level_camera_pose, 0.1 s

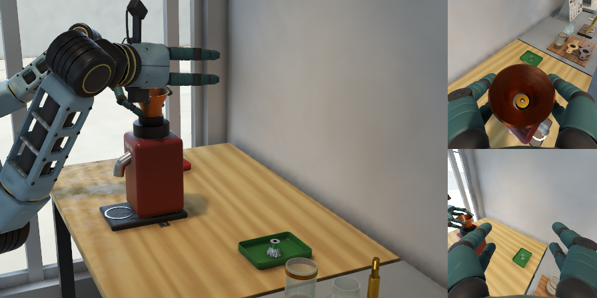R -63 199 976, 54 18 82, 84 -9 -54, 91, tips 19 -54 132, 19 53 132, -19 53 132, -19 -53 132. L -160 361 1381, 74 57 -36, -44 0 -90, 74, tips 19 44 131, 19 -46 131, -19 -43 131, -19 43 131. Base. Camera 642, 0 33 95, 100 -1 0
R484550494554518582584491446091t500500500i500500500m500500500r500500500 L460590595574557464456500410074t500500500i500500500m500500500r500500500 B500500500

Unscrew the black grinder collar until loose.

R486544499552533579572532439076t500509500i500487501m500487501r500513501 L460590595574557464456500410078t500503500i500499500m500512500r500488500
